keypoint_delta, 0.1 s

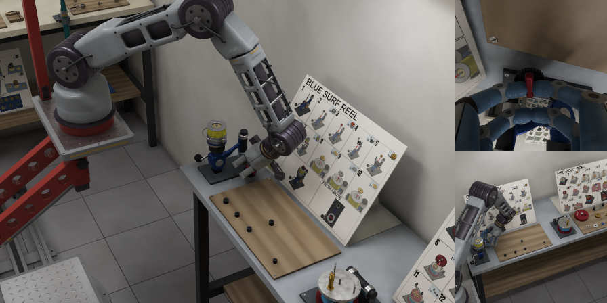R 62 1073 1458, -40 75 53, -71 11 -69, 4, tips 18 -11 130, 18 9 130, -18 6 129, -18 -6 129. Base. Camera 1105, 1 58 82, 100 -1 0

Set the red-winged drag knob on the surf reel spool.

R512453490482504482492503485t500507496i500489494m500492495r500508495
